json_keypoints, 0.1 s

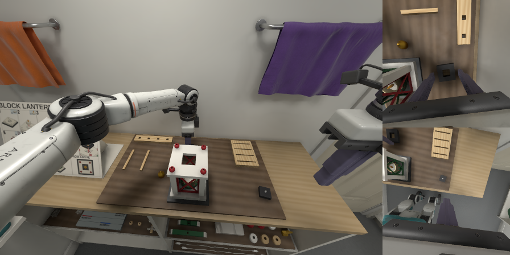R 334 -276 1097, 0 0 -100, 0 -100 0, 0. L 583 54 902, 0 0 -100, 100 10 0, 76. Base. Head 4 40. Camera 154 7 1376, 76 6 -64, 8 -100 0
{"right": {"points": [333.7, -275.3, 1216.9, 333.6, -265.8, 1096.9, 333.7, -285.8, 1097.0]}, "left": {"points": [583.6, 53.3, 1021.9, 630.7, 58.2, 901.7, 535.6, 49.0, 902.1]}, "base": [0.0, 0.0, 0.000], "head": [0.077, 0.700]}

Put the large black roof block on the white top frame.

{"right": {"points": [333.9, -275.3, 1216.8, 333.8, -265.8, 1096.7, 333.9, -285.8, 1096.8]}, "left": {"points": [584.2, 53.9, 1005.5, 631.4, 59.1, 885.3, 536.3, 49.2, 885.7]}, "head": [0.078, 0.700]}
